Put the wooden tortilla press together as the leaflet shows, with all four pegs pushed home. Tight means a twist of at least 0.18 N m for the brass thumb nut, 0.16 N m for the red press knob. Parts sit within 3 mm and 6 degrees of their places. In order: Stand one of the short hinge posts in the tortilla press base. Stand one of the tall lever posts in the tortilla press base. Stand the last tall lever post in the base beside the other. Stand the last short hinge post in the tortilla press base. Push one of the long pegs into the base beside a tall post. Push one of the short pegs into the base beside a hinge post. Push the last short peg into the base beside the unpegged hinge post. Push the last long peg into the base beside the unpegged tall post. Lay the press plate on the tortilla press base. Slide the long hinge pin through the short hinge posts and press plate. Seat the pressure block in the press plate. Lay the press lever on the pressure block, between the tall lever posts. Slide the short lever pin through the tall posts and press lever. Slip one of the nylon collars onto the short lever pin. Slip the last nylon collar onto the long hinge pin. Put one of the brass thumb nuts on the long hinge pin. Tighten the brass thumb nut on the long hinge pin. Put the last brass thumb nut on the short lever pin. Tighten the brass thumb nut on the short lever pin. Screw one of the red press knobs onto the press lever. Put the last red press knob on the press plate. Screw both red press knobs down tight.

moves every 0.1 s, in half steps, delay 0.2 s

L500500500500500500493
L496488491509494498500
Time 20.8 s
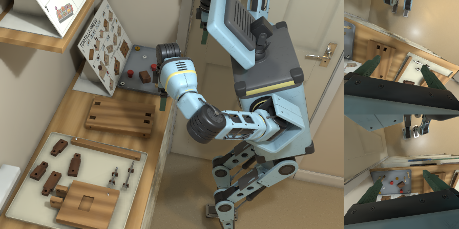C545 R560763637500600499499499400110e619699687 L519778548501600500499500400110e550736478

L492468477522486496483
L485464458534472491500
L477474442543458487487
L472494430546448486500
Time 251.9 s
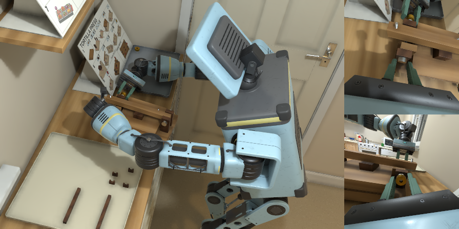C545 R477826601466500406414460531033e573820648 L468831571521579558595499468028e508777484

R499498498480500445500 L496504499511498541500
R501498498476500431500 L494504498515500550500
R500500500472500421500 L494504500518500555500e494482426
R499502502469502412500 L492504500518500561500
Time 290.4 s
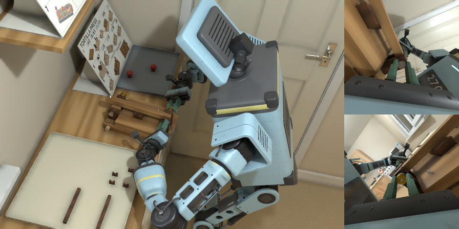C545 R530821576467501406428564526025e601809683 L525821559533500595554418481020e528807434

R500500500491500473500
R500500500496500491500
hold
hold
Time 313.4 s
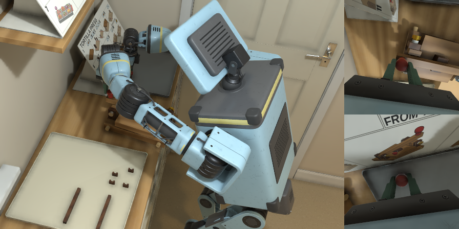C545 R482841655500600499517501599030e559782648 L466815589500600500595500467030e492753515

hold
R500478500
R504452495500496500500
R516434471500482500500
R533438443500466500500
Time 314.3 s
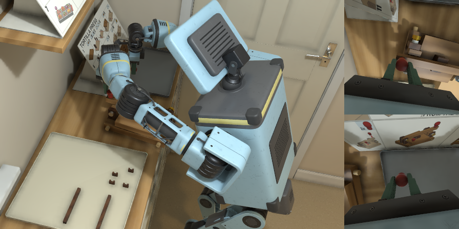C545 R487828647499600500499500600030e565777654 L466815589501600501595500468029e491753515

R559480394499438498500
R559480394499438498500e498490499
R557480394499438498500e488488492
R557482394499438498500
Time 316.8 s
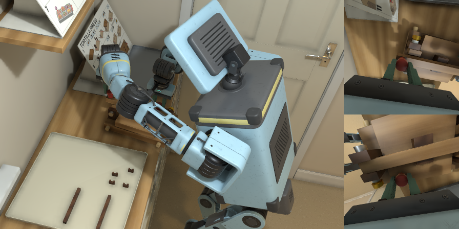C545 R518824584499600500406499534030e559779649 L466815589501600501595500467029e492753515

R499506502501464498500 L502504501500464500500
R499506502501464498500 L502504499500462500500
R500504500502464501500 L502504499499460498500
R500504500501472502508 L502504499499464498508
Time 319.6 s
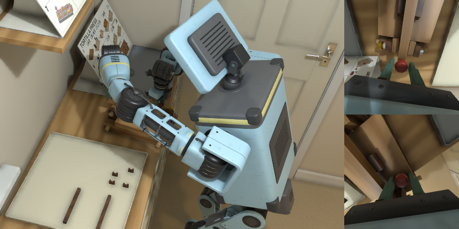C545 R518826584500600500549500587039e560783648 L467815588501600500470500405039e490756515

R500500500500390500500 L500500500502392501500
R500500500501392498500e499486502 L500500500502390501500e504486501
R500500500502392499500 L498500499501390498500
R500498500502390501500 L500498500501392498500
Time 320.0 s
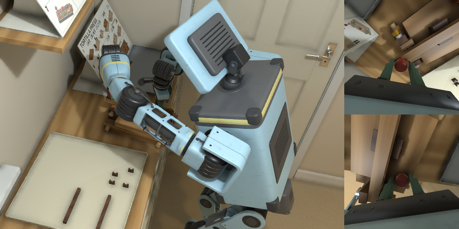C545 R518826584499600500468500595039e560782649 L467815588500600500551500414039e491755515

R500500500500390500500 L502502501500392500500
R500500500500390500500 L500500500500390500500
R500500500502392499500 L500500500500390500500
R500500500502392499500 L500500500500392500500
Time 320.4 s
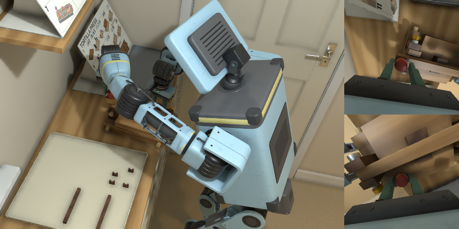C545 R518826584499600500408499540039e560779649 L467815588501600500598499480039e491753515

R500500500501390498500 L500500500500392500500e505488504
R500500500500390500500 L500500500500390500500
R500500500500390500500 L500500500500390500500
R500500500502392499500 L500500500500392500500
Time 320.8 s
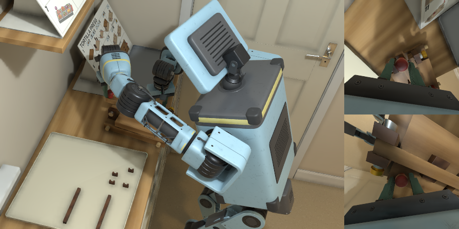C545 R518826584500600500409500459039e559778649 L467815588501600500580499560039e492751516

R500500500502392499500e498488501 L500500500500390500500
R500500500502390501500 L500500500500390500500e510484503
R499500502500390500500 L500500500501392498500
R500500500501394498500 L499496502502396501500
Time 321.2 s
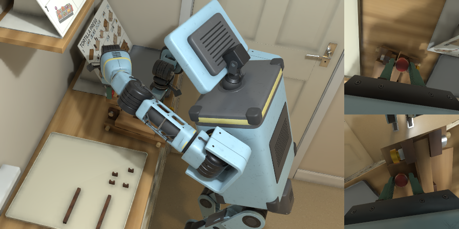C545 R518826584500600500470500405039e559777649 L467815588500600500509500600039e493749516

R500504500502416499500 L500504500500414500500
R500500500502442501490 L500500500500442500490
R500500500500490500500 L498500499500490500500
R500498500500538500500 L500498500500538500500
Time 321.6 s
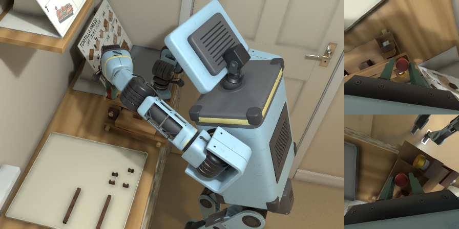C545 R518826584499600500544500410039e559776649 L467815589500600501438500578039e495746517

R500498500500576500500 L502500499500576500500
R500498500498598501497 L502500499498600499500
R500498500498608501500 L502500499498608499497
R500500500499610502500e498500499 L502500499500610500500
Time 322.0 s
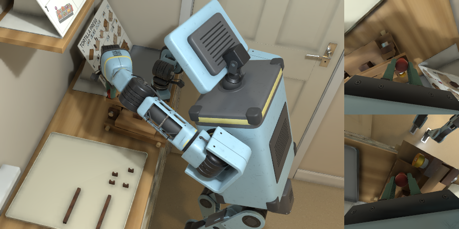C545 R518826584500600500525500403031e559776649 L466815589500600501455499589031e494747517

R501500498499610502500 L502502499500610500500e495506495
R501500498498610501500 L502502499500610500500
R500500500498608501500 L502500499498610499500
R500500500498608501500 L502500499498610499500
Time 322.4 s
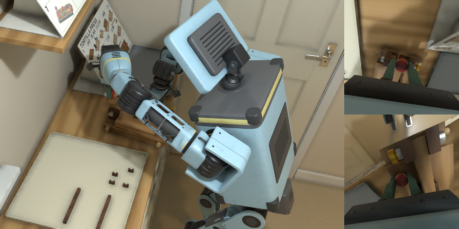C545 R518826584499600501445500417031e559777649 L466815589500600501536499593030e493749516

R500500500498610501500e502502501 L502502499500610500500
R501500498498610501500 L502502499500608500500
R499500498498610501500 L502502499500610500500
R499500498498610501500 L502502501500610500500
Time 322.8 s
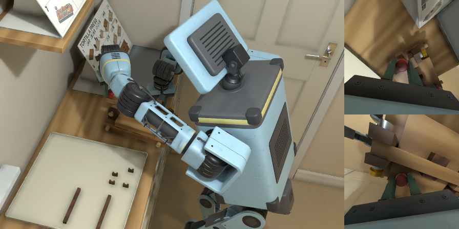C545 R518826584500600500401500485031e559779649 L466815589500600501593499536030e492752515

R498500499499608502500 L502502499498610499500
R500500500499608502500e500502500 L502502499498610499500e500504500
R500500500499610502500 L502502501500608500500
R500500500499610502500 L502500501500610500500
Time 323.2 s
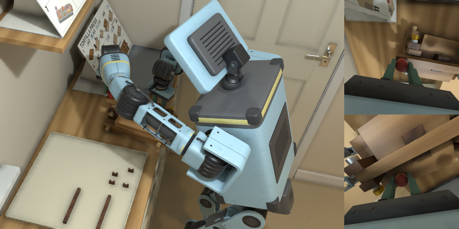C545 R518826584500600500423500563031e559780649 L466815588501600501589500454030e491754515

R500500500498610501500 L502500499500610500500
R500500500498610501500 L502500499500610500500
R500500500500610500500e499502498 L502502499500610500500
R500500500500608500500 L502502499500610500500
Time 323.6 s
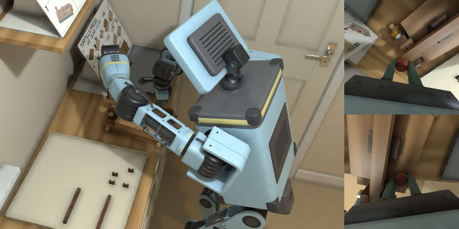C545 R518826584499600500495500600031e560782649 L466815589501600501526501403030e491755515

R500500500498608501500 L502502499498610499500
R500500500498606501500 L502502501498606499500
R500500500500586500500 L502502501500586500500
R500500500500562500500 L502500499500562500500
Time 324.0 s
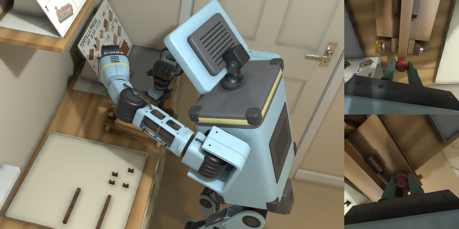C545 R518826584499600500571501571031e560783648 L466815588501600501445501416030e490757515

R500500500500534500500 L502500499500532500500
L502500499500510500500
hold
hold
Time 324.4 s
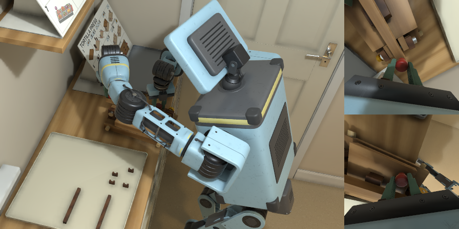C545 R518826584500600500596500529031e559785648 L466815589500600501413501451030e490758514

L500500500500500500500
hold
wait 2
R500500500500476500508 L502500499498474499508
R500500500500450500500 L502502499498448499500
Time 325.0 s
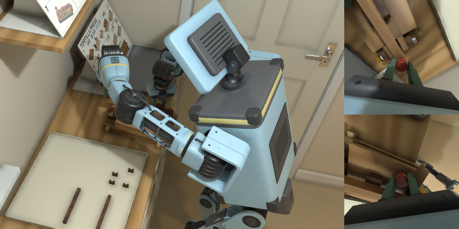C545 R518826584500600500596500529031e559785648 L466815589500600501412501452030e490758514

R502500501500424500500 L502502501500422500500
R502500501502402501500 L500500500500402500500
R500500500502392501500 L500498500501394498500
R498500499501390498500 L500500500502390501500
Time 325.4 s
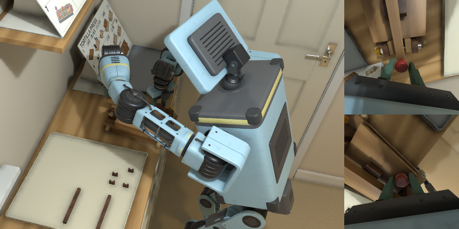C545 R518826584499600500574501568039e560784648 L467816588500600500443500418038e490758515

R498498499501392498500 L500500500500390500500
R500498500502392501500 L500500500501392498500
R502500501502390501500 L500500500500392500500e504488501
R500502500501390498500 L500500500500390500500
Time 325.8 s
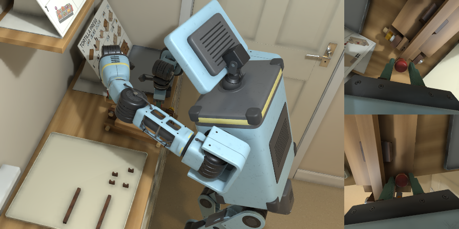C545 R518826584500600500510500600039e559783648 L467816588501600500512500401038e490757515

R500500500501390498500 L500498500500390500500
R500500500502390501500 L500500500500390500500
R500500500502390501500 L500500500502390501500
R500500500500390500500e499486502 L500500500500392500500
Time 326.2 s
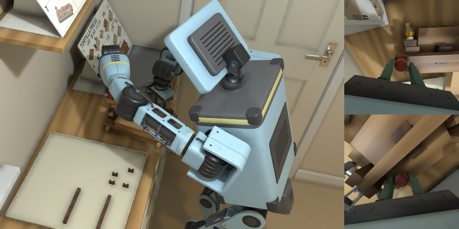C545 R518826584500600500425500566039e560781649 L467816588501600500587499451038e491755515

R500500500501392498500 L498500499500392500500
R500500500502392499500 L500500500500390500500
R500498500502390501500 L500500500500390500500e506486502
R500500500500390500500 L500500500500390500500
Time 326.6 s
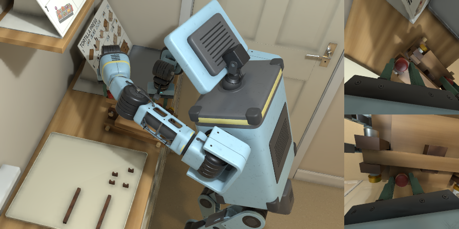C545 R518826584499600500401499489039e560779649 L467816588500600500595500532038e491754515

R500500500501392498500 L502498501500392500500
R500500500502392499500 L500500500502392501500
R500500500502390499500 L500500500502390501500
R500500500502390499500 L498500499501390498500
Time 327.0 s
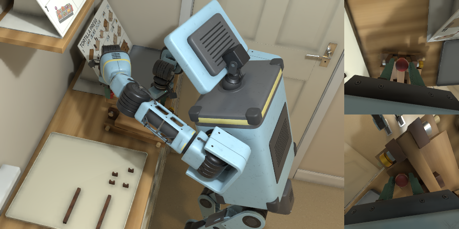C545 R518826584499600500442499419039e560778649 L467816589500600500540500592038e492751516

R500500500500390500500 L500500500501392498500
R500500500500396500500e501490502 L500500500500396500500
R500500500502416501500 L500500500500414500500
R500500500502442501490 L500500500500442500490
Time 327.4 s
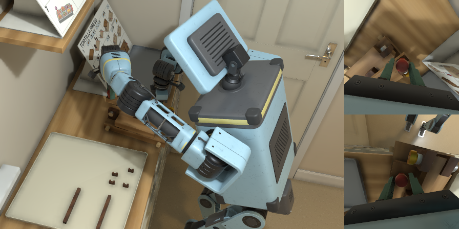C545 R518826584499600499522500402039e560778649 L467816588501600501459500591038e493750516

R500500500501490498500 L500500500500490500500e505492505
R500500500498538499500 L500500500500538500500
R500500500499576502500 L502500499498576499500
R500500500500598500497 L502500499498600499500
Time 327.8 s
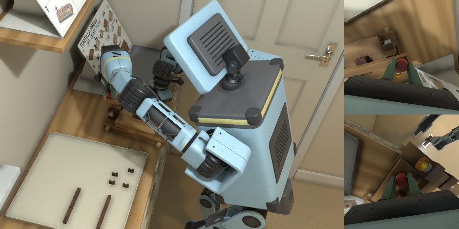C545 R518826584500600500546500411031e559776649 L466816589500600501436500577031e494748517

R500500500498608499500 L502500501500608500500
R500500500498610501500 L502500499500610500500
R499500502499610502500e502500501 L502500499498612499500
R499500502498610501500 L502502499498612499500
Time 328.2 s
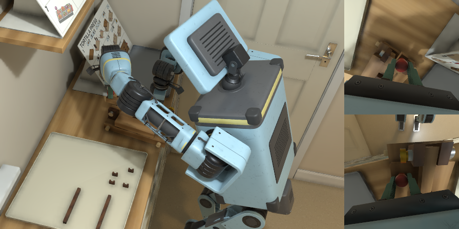C545 R518826584500600500474500404031e559778649 L466815589500600501504499600031e493750516

R500500500498610501500 L502502499500610500500
R500500500498608499500 L502502499500610500500
R500500500498608499500 L502502499498610499500
R500500500499610502500e500500500 L502500499498610499500
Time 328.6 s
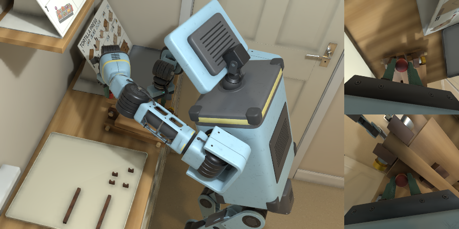C545 R518826584499600500411499455031e560779649 L466816589500600501577499564031e492752515

R500500500499610502500 L502500501500610500500
R500500500499610502500 L502500499500612500500
R502500501498610501500 L502502499500610500500
R502500501498608501500 L502502499500610500500
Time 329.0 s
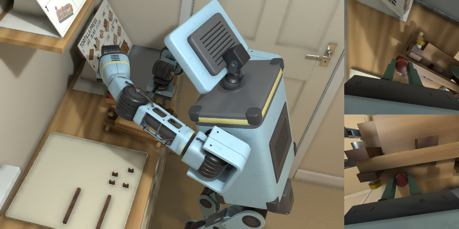C545 R518826584499600500407500537031e560780649 L466816589501600501599499485031e491754515

R502500499500608500500e498502499 L501500498499610502500
R501500498500610500500 L502500501499610502500e500500500
R501500498498610499500 L502500501498608499500
R501500498498610501500 L502500499498610499500
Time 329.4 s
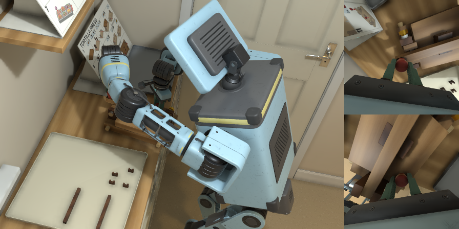C545 R518826584499600500465500593031e560781649 L466816589500600501554501416031e490756514

R500500500499608502500 L501500498500610500500
R501500498498608499500 L501500498500610500500
R501500498498610501500e500504500 L501500498500608500500
R500500500498606501500 L502500501500604500500
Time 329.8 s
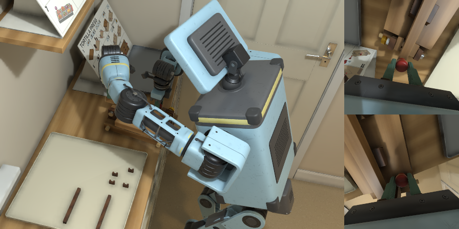C545 R518826584499600500546500589031e560783648 L466816589501600501474501404031e490757514

R500500500498586499500 L502500501500586500500
R500500500500562500500 L502500499500562500500
R500500500499534502500 L501500498498534499500
hold
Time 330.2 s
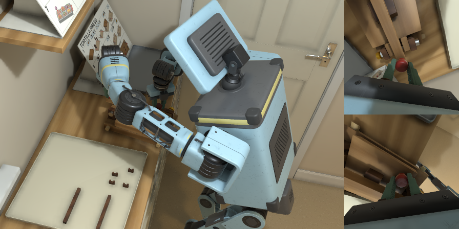C545 R518826584500600500593500537031e560785648 L467816589501600501417501444031e490759514

hold
hold
R500500500500476500508 L502500501500476500508
R500500500500450500500 L502500501500450500500
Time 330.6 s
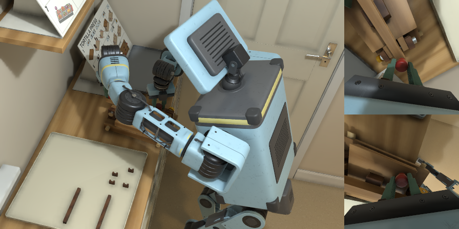C545 R518826584499600500596501528031e560785648 L466816588501600500412501452031e490759515

R500500500502422499500 L500500500500422500500
R500500500502402499500 L498500499500402500500e502488499
R500500500500394500500 L498500499500394500500
R500500500500390500500 L500498500500390500500
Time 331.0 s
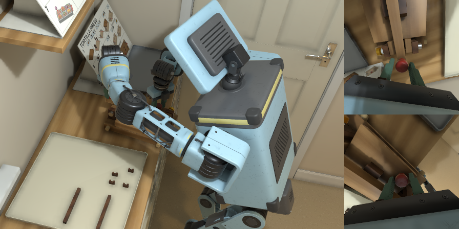C545 R518826584500600500573500568039e560785648 L467816589501600500443501418039e490759515

R502500501502390501500 L502500501500390500500
R500500500502390501500 L500500500500390500500
R500500500502390499500 L500500500500390500500
R500500500501390498500e499486502 L500500500500390500500
